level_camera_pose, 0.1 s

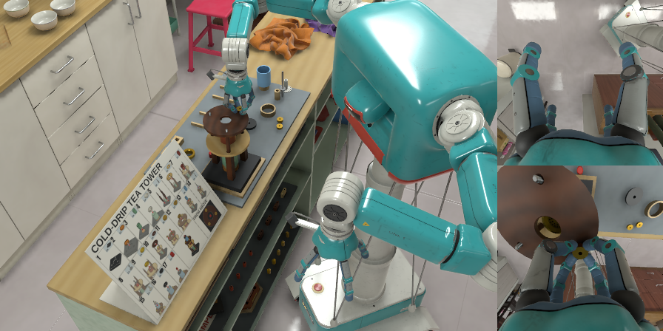R -77 1052 1219, 0 100 0, 92 0 39, 17, tips 0 -15 122, 15 0 122, 0 15 122, -15 0 122. L 124 905 561, 0 100 0, -34 0 94, 126, tips 0 73 123, 73 0 123, 0 -73 123, -73 0 123. Base. Camera 2118, -4 73 68, 100 5 0
R481763555500600500592500539017t500500500i500500500m500500500r500500500 L531726390500600500466500594126t500500500i500500500m500500500r500500500 B500500500

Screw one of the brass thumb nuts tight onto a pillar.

R481763555500600500599500487002t500518489i475500484m500474483r527500482
